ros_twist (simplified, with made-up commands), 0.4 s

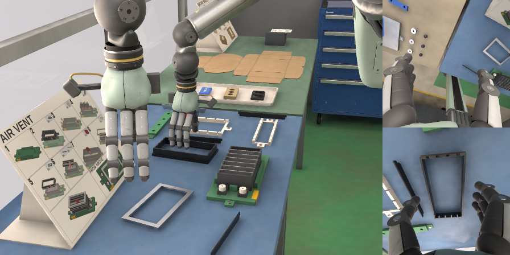R 584 -272 65, 0 0 -100, 9 100 0, 109, tips 0 -65 145, 23 63 146, 0 62 147, -23 63 146. L 479 391 325, -1 1 -100, 34 -94 -1, 126, tips 0 76 145, 23 -74 147, 0 -74 147, -23 -74 147. Base. Camera 166 1087 679, 26 -88 -38, -96 -28 -2

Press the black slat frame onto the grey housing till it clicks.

right_twist: {linear: {x: 0.022, y: 0.001, z: -0.071}, angular: {x: -0.02, y: 0.00, z: 0.00}}
right_gripper: {position: 0.110}
right_thumb: {thumb_x: 0.000, thumb_y: 0.000, thumb_z: 0.000}
right_index: {index_x: 0.000, index_y: 0.000, index_z: 0.000}
right_middle: {middle_x: 0.000, middle_y: 0.000, middle_z: 0.000}
right_ring: {ring_x: 0.000, ring_y: 0.000, ring_z: 0.000}
left_twist: {linear: {x: 0.001, y: 0.001, z: -0.001}, angular: {x: 0.00, y: 0.00, z: 0.00}}
left_gripper: {position: 0.126}
left_thumb: {thumb_x: 0.000, thumb_y: 0.000, thumb_z: 0.000}
left_index: {index_x: 0.000, index_y: 0.000, index_z: 0.000}
left_middle: {middle_x: 0.000, middle_y: 0.000, middle_z: 0.000}
left_ring: {ring_x: 0.000, ring_y: 0.000, ring_z: 0.000}
cmd_vel: {linear: {x: 0.000, y: 0.000}, angular: {z: 0.000}}
